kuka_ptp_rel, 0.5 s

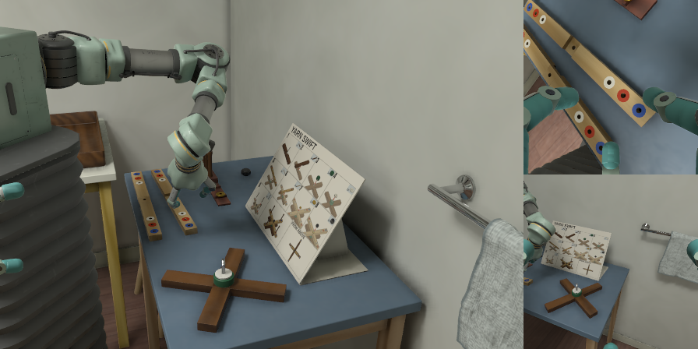R joints 14 29 27 134 -105 95 -118, 390 -199 1168, 43 90 -7, 82 -42 -39, 142, tips 0 -82 147, 71 41 147, -71 41 147. L joints 83 59 -116 128 -146 129 53, 254 392 900, -39 47 -79, 87 48 -14, 66, tips 0 41 147, 36 -21 147, -35 -20 147. Torso joints 418. Base. Camera 929 -554 1477, -40 82 -42, 89 45 2

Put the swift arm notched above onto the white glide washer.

R: PTP_REL {A1 0.04, A2 0.00, A3 -0.10, A4 -0.15, A5 -0.04, A6 -0.01, A7 -0.08}
L: PTP_REL {A1 -4.89, A2 24.72, A3 4.97, A4 5.32, A5 3.99, A6 -20.53, A7 2.33}
L: GRIP(65.7)
